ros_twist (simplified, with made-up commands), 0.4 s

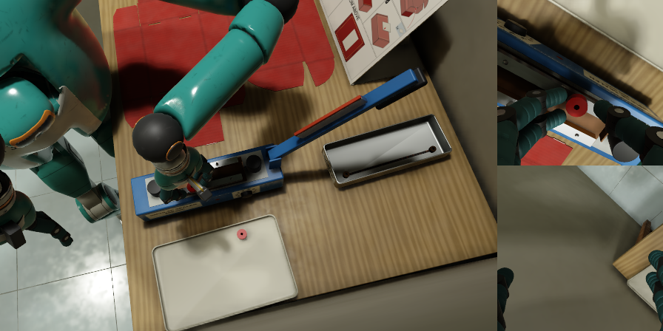R 391 -91 283, 20 -43 -88, -27 84 -48, 126, tips 0 -75 146, 12 74 147, -12 74 147. L 373 180 104, 1 0 -100, 11 -99 0, 26, tips 0 22 145, 12 -21 147, -12 -21 146. Base. Camera 643 172 829, -30 17 -94, 58 81 -5

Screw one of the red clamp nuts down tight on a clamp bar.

right_twist: {linear: {x: 0.000, y: 0.000, z: 0.000}, angular: {x: 0.00, y: 0.00, z: 0.00}}
right_gripper: {position: 0.126}
right_thumb: {thumb_x: 0.000, thumb_y: 0.000, thumb_z: 0.000}
right_index: {index_x: 0.000, index_y: 0.000, index_z: 0.000}
right_middle: {middle_x: 0.000, middle_y: 0.000, middle_z: 0.000}
left_twist: {linear: {x: 0.004, y: 0.002, z: 0.000}, angular: {x: -0.03, y: -0.01, z: 2.02}}
left_gripper: {position: 0.026}
left_thumb: {thumb_x: 0.000, thumb_y: 0.000, thumb_z: 0.000}
left_index: {index_x: 0.000, index_y: 0.000, index_z: 0.000}
left_middle: {middle_x: 0.000, middle_y: 0.000, middle_z: 0.000}
cmd_vel: {linear: {x: 0.000, y: 0.000}, angular: {z: 0.000}}
